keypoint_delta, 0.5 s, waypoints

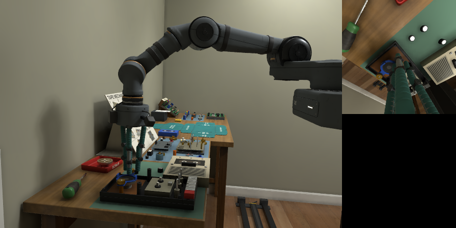R -116 286 854, -1 100 0, 10 0 100, 28. Base. Camera 350, 0 13 99, 100 -3 0

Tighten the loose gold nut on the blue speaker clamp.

R500500500545501524453500476 B500500500
